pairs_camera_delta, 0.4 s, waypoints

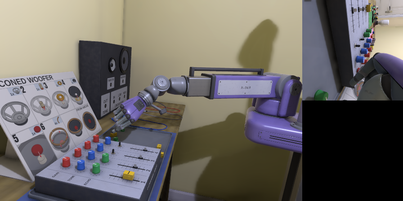R -123 100 721, -76 61 24, -14 22 -97, 14, tips 15 25 122, 15 71 123, 6 36 86, -9 31 78, -18 32 70. Camera 332, 7 -97 -22

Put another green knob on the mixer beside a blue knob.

position x=-3 y=+23 z=+25 rotation rx=+0.3 ry=+1.8 rz=+0.6 grip=+1 thumb thumb_x=+0 thumb_y=+0 thumb_z=+0 index index_x=+0 index_y=+0 index_z=+0 middle middle_x=+0 middle_y=+0 middle_z=+0 ring ring_x=+0 ring_y=-1 ring_z=-1 little little_x=+0 little_y=+1 little_z=+0
